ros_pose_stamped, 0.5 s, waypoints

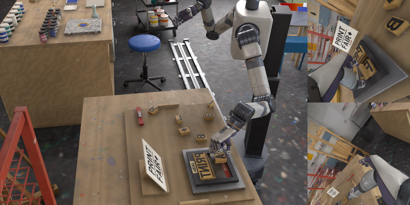R 436 -72 360, 10 98 -14, 93 -15 -35, 96, tips 15 -12 123, 21 106 124, 4 106 125, -13 107 122, -28 104 102. L 185 764 69, -11 41 -90, -97 -26 0, 29, tips 15 -16 124, 15 -76 125, 7 -45 62, -10 -43 56, -22 -42 51. Base. Camera 292 1808 1092, 14 -80 -58, -99 -16 -2
right_pose: {position: {x: 0.4358, y: -0.0719, z: 0.3599}, orientation: {x: -0.644, y: -0.398, z: -0.400, w: 0.518}}
right_gripper: {position: 0.0960}
right_thumb: {thumb_x: 0.0149, thumb_y: -0.0120, thumb_z: 0.1231}
right_index: {index_x: 0.0211, index_y: 0.1056, index_z: 0.1242}
right_middle: {middle_x: 0.0039, middle_y: 0.1063, middle_z: 0.1253}
right_ring: {ring_x: -0.0126, ring_y: 0.1067, ring_z: 0.1216}
right_little: {little_x: -0.0282, little_y: 0.1043, little_z: 0.1022}
left_pose: {position: {x: 0.1853, y: 0.7642, z: 0.0691}, orientation: {x: -0.774, y: 0.594, z: 0.174, w: 0.135}}
left_gripper: {position: 0.0293}
left_thumb: {thumb_x: 0.0148, thumb_y: -0.0164, thumb_z: 0.1243}
left_index: {index_x: 0.0149, index_y: -0.0764, index_z: 0.1255}
left_middle: {middle_x: 0.0066, middle_y: -0.0451, middle_z: 0.0623}
left_ring: {ring_x: -0.0100, ring_y: -0.0432, ring_z: 0.0556}
left_little: {little_x: -0.0221, little_y: -0.0421, little_z: 0.0510}
base: {forward: 0.0000, left: 0.0000, turn_left: 0.000}

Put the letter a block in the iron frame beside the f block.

left_pose: {position: {x: 0.1872, y: 0.7615, z: 0.0579}, orientation: {x: -0.769, y: 0.599, z: 0.194, w: 0.112}}
left_gripper: {position: 0.0139}
left_thumb: {thumb_x: 0.0157, thumb_y: -0.0290, thumb_z: 0.1225}
left_index: {index_x: 0.0162, index_y: -0.0635, index_z: 0.1235}
left_ring: {ring_x: -0.0103, ring_y: -0.0426, ring_z: 0.0557}
left_little: {little_x: -0.0215, little_y: -0.0417, little_z: 0.0511}
base: {forward: 0.0000, left: -0.0002, turn_left: 0.000}
